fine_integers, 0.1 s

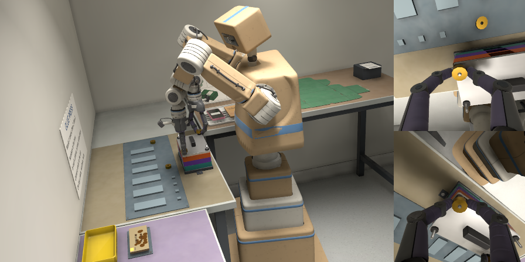R 280 -65 99, 0 0 -100, -71 70 0, 20, tips 0 -18 146, 0 18 147. L 340 119 100, 0 0 -100, 5 -100 0, 20, tips 0 19 146, 0 -17 146. Base. Camera 198 1623 810, 5 -92 -39, -99 0 -12
28011,-6471,9921,-12139,28942,4,2024,0,-1837,14562,0,1846,14667,34007,11900,9970,31376,823,-16,2000,0,1916,14581,0,-1744,14587,0,0,0

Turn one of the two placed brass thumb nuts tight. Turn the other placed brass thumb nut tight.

28100,-6463,9912,-3965,31143,-13,513,0,-1423,14452,0,1046,14467,34104,11927,9946,30454,-7592,-41,470,0,1439,14437,0,-1062,14400,10,3,6
